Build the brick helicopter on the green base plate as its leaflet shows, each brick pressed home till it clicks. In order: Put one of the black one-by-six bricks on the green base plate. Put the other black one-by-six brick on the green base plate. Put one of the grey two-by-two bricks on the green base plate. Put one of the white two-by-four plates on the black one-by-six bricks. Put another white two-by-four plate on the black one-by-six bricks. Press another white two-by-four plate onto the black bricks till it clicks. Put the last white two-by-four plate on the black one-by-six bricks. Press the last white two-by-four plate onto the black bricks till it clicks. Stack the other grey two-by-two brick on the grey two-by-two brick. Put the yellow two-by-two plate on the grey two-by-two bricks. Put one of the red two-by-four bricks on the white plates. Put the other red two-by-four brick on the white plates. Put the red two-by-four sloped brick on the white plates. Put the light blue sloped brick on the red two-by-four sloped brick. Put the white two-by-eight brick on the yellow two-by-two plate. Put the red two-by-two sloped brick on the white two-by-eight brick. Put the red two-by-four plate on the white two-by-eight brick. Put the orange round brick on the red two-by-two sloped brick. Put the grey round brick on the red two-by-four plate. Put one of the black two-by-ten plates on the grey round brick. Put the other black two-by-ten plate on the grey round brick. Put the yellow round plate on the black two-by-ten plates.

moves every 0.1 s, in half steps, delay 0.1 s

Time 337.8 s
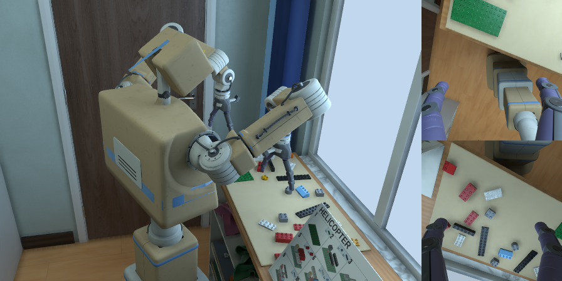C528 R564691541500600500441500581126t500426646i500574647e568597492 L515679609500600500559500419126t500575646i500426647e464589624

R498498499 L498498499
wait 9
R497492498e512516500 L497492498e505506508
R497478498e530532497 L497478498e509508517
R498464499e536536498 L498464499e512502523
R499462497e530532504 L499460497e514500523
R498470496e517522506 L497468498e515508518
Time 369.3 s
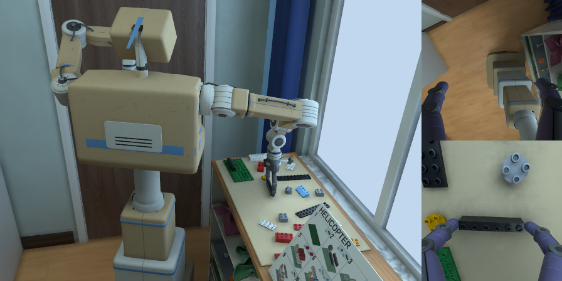C528 R572742601500600500508500400097t500444646i500557647e586637561 L414671658500600500599500487126t500575646i500426647e365592637

Rt500501500i500495500
Rt500499500i500499500
Rt500512501i500481500
Rt500526499i500463496
Rt500536496i500449489
R498494498
R496478501t500537495i500448488
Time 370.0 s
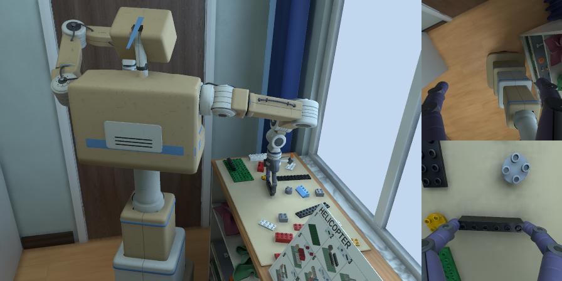C528 R572742601500600501508501400089t500446646i500552647e586637561 L414671657500600500599500487126t500575646i500426647e365592637

R492462508
R475456536500496500500i500448487e499494531
R456460569498492500500e490512568
R440476597498490500500
R430494608498490500500
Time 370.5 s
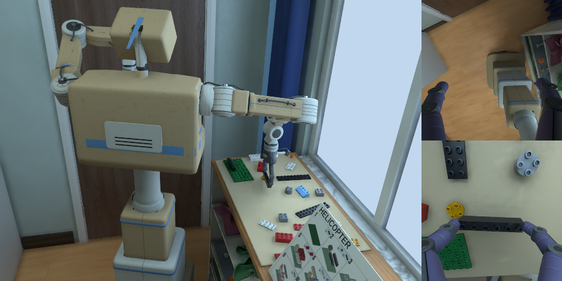C528 R567734609500600501511501401089t500446646i500552646e585637566 L414671657500600500599500487126t500575646i500426647e365592637

R432502607500488500500
R431502605502488500500e447516614
R439502593502490500500e445498604
R449500583502492498500e444492590
R457502565502494498500
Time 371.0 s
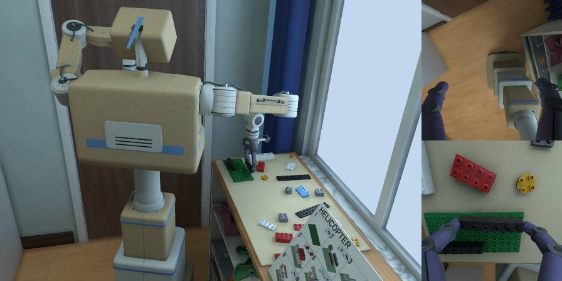C528 R548735639499600500521500402089t500446646i500552646e570642599 L414671658500600500599500487126t500575646i500426647e365591637

R466504549502494500500
R478506531
R487508517
R493508504
R498506498
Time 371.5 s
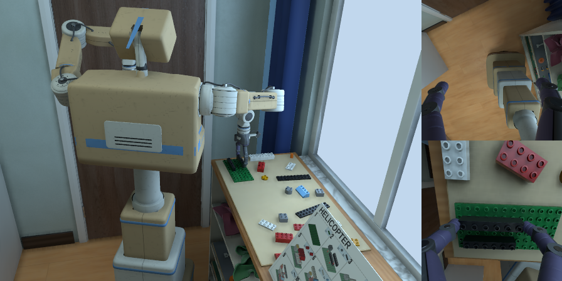C528 R542737649500600500525500403089t500446646i500552646e564643606 L414671658500600500599500487126t500575646i500426647e365591637

R500504498
hold
R497498497
hold
hold
R498496498
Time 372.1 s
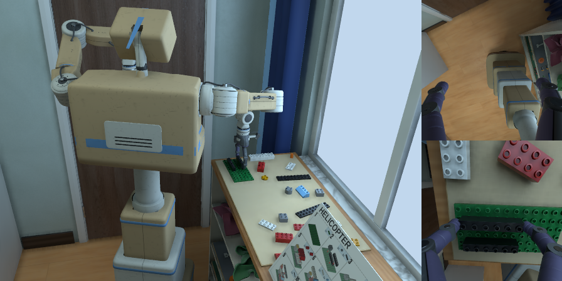C528 R542738649500600500525501403089t500446646i500552646e564644606 L414671658500600500599500487126t500575646i500426647e365592637

hold
R497498497502500498500
R497498495503500495500
hold
R499500496
hold
R498502498
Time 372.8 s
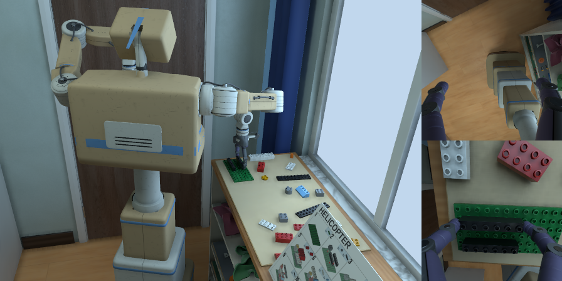C528 R542739649502600502525501403089t500446646i500552646e564644606 L414671658500600500599500487126t500575646i500426647e365592637

R498502498
hold
hold
R500500498
hold
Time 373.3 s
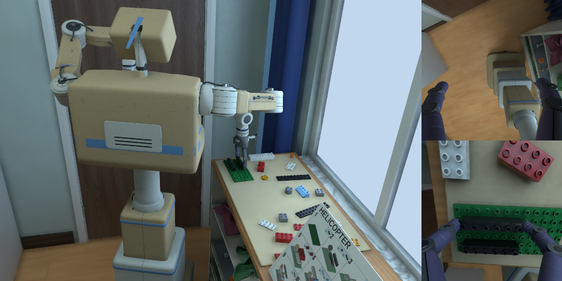C528 R542739649502600502525501403089t500447646i500552646e563645606 L414671657500600500599500487126t500575646i500426647e365592637

hold
R499498496
R499494496
R500494498
R500494498500498500500
hold
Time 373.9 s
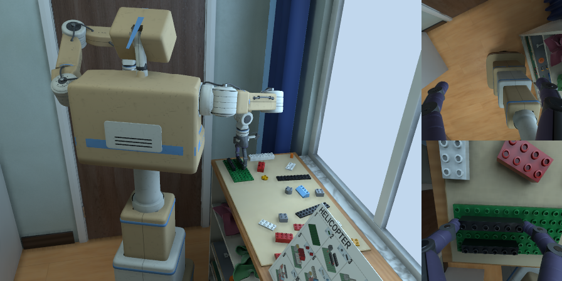C528 R542739649502600502525501403089t500447646i500552646e564645606 L414671658500600500599500487126t500575646i500426647e365592637

R499498496
R498502498
R498502498
hold
hold
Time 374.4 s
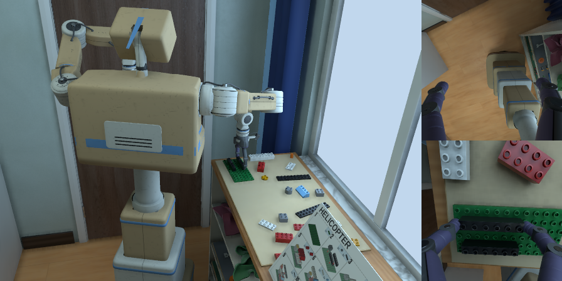C528 R542739649502600502525501403089t500447646i500552646e563645606 L414671658500600500599500487126t500575646i500426647e365591637

R499504496
R499508496
R497510497
R497514497
R499518496
R500520498
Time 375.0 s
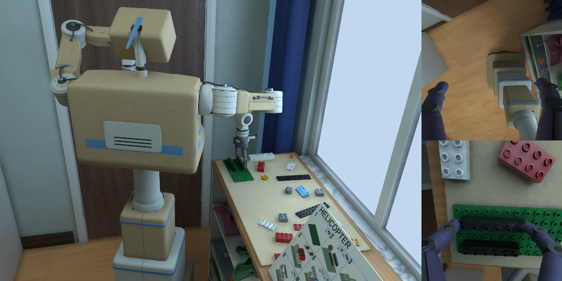C528 R542740649502600502525501403089t500447646i500552646e563645606 L414671657500600500599500487126t500575646i500426647e365592637

hold
hold
hold
R499518494
R499522494
hold
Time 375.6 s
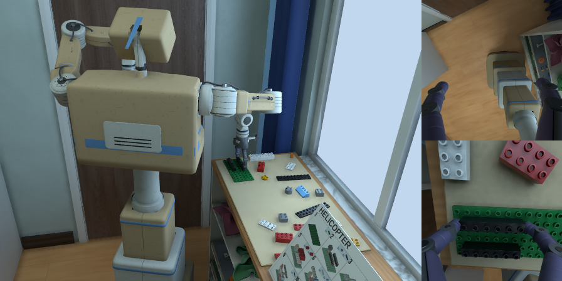C528 R542741649502600502525501403089t500448646i500553645e563646606 L414671657500600500599500487126t500575646i500426647e365592638

R499522494
hold
R499522494500500500500
R499518494t500526498i500458495
R499508494t500509500i500485501
R499496494t500499500i500501500
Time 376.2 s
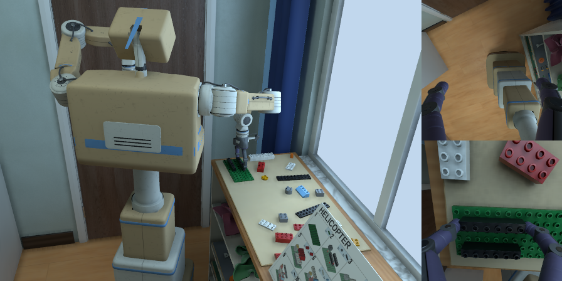C528 R542741649502600501526501403089t500448646i500553645e562646607 L414671657500600500599500487126t500575646i500426647e365592638

R499494494t500497500i500503500
R499494494t500496500i500505500
Rt500490500i500510501
R497494497t500492500i500507501
R498494498t500496500i500503501
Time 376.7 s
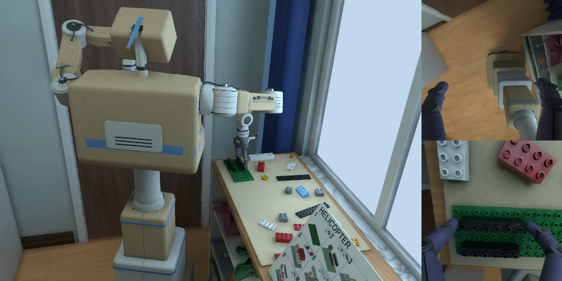C528 R542740649502600501525501403101t500442646i500559646e563645606 L414671658500600500599500487126t500575646i500426647e365591637

R498492498i500498500
R498482498t500501500i500498500
R498472498
R498472498
R499476496
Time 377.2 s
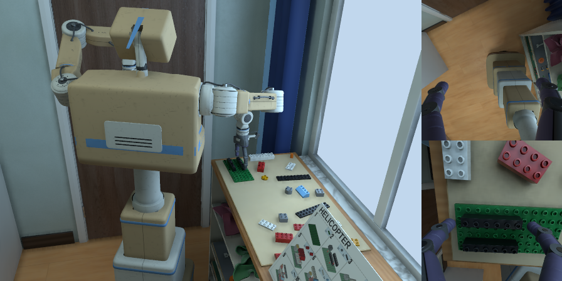C528 R542737649502600502526501403107t500438646i500561646e564644606 L414671658500600500599500487126t500575646i500426647e365591637

R500484498t500501500
hold
hold
hold
hold
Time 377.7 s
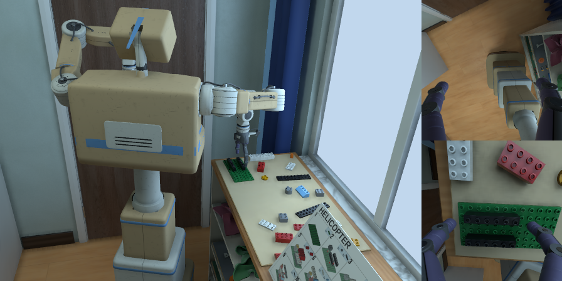C528 R542734649502600502525501403106t500439646i500561646e565642606 L414671658500600500599500487126t500575646i500426647e365591637

Rt500506500i500493500
Rt500512500i500487500
Ri500487500
Rt500508501i500487499
Rt500504500i500487492
Rt500504500i500487488
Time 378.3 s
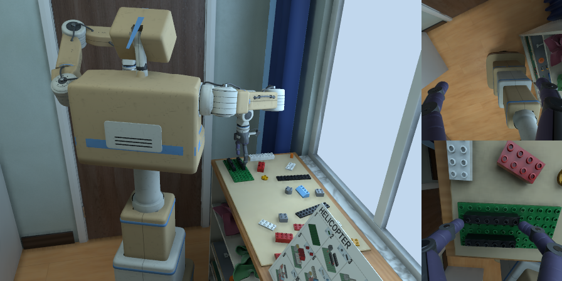C528 R542734649502600501526501403078t500451646i500546646e565642606 L414671658500600500599500487126t500575646i500426647e365591637

Rt500505498i500487486
Rt500508494i500489491
Rt500509491i500489496
Rt500511487i500490498
Rt500510489i500488499
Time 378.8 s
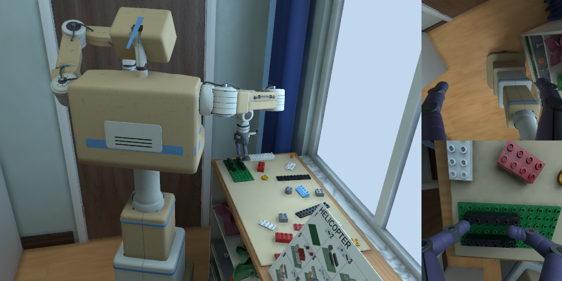C528 R542734649502600501526501403044t500464637i500525631e565642606 L414671658500600500599500487126t500575646i500426647e365591637

Rt500508493i500494499
Rt500506498i500495500
Rt500505499
Rt500505500i500498500
Rt500509500
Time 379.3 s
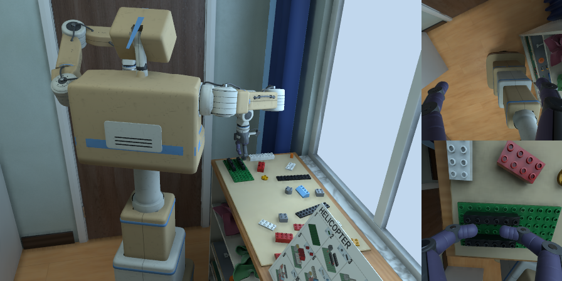C528 R542734649502600501526501403027t500474630i500517631e565642606 L414671658500600500599500487126t500575646i500426647e365592637

Rt500506500
Rt500505500
Rt500501500
Rt500501499i500494498
R497498497t500502500i500499500
R498508498498500502500t500503499i500494498
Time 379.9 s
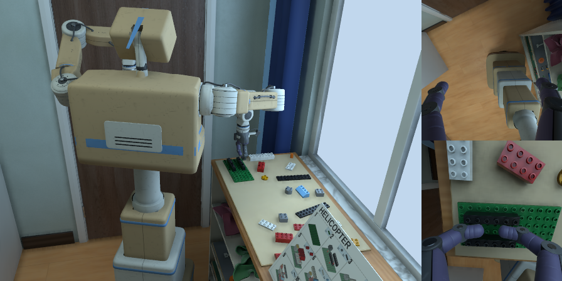C528 R542734649502600501526501403018t500481630i500516630e565642606 L414671658500600500599500487126t500575646i500426647e365592637

R498518498t500501501i500502501
R498522498498500502500
R498518498
R498514498
R498512498i500501500
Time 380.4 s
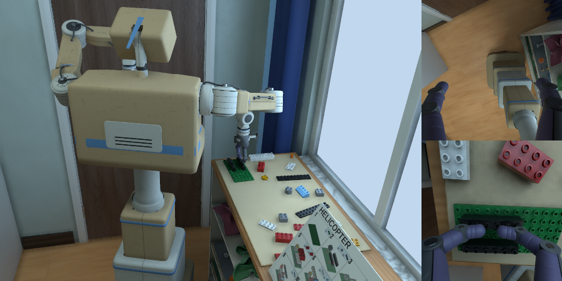C528 R542739649500600500526500403016t500483630i500515630e563645606 L414671658500600500599500487126t500575646i500426647e365592637

R498516498
R499522496i500501501
R499522494
Rt500500502i500499502
Rt500503501i500493500
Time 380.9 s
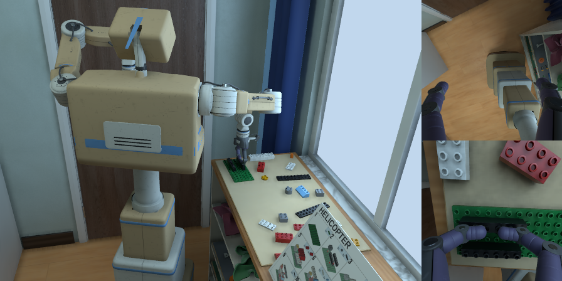C528 R542741649500600501525501403015t500485627i500516627e562646607 L414671657500600500599500487126t500575646i500426647e365592638

Rt500507498i500488496
R499516496t500508498i500484495
R499502494i500488496
R500486490t500502502i500496501
R500478492t500498504i500502503
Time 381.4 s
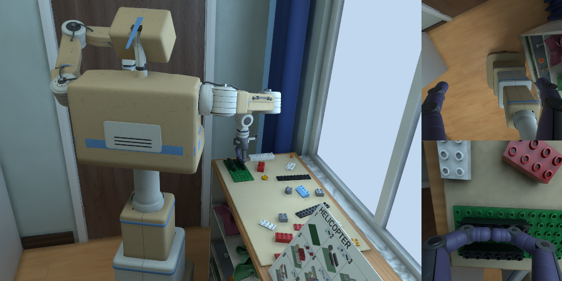C528 R542742650500600500526500403000t500492624i500505623e562646607 L414671658500600500599500487126t500575646i500426647e365592637

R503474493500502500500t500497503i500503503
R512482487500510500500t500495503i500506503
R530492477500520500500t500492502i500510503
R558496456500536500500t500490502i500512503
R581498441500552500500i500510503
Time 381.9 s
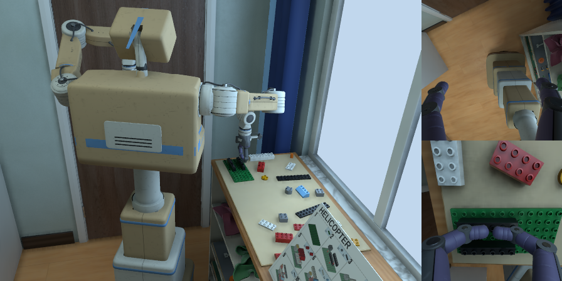C528 R545738647500600500518500402007t500486629i500510628e566644604 L414671658500600500599500487126t500575646i500426647e365591637

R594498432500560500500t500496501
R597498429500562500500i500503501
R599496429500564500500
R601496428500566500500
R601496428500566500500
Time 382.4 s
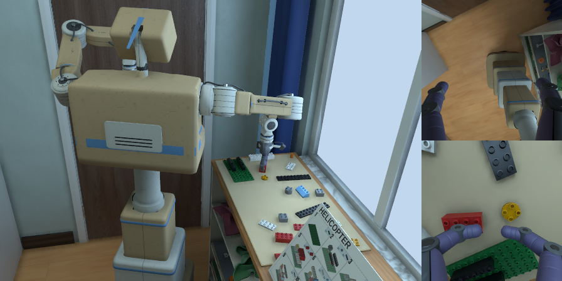C528 R573738629500600500460500408025t500479630i500520631e581641580 L414671657500600500599500487126t500575646i500426647e365592637

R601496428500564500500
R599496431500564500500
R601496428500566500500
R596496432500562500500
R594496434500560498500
